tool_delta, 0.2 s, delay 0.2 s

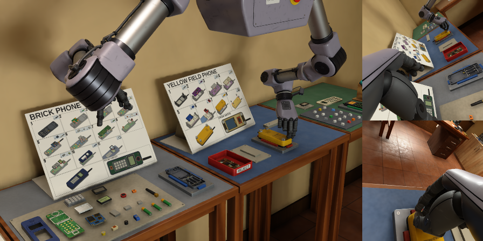R 415 712 1645, 1 100 0, 4 0 -100, 6, tips 14 35 124, 21 57 125, 5 55 125, -11 40 63, -27 38 58. L -223 478 1300, 14 98 11, -64 17 -75, 96, tips 15 12 123, 26 -105 124, 5 -106 125, -16 -106 122, -40 -102 103. Base. Camera 767, -1 36 93, 100 3 0

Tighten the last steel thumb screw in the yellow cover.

R499501499500500598494t503514495i499493498m500494498r500500496l500500497 L500500500t500500500m500500500
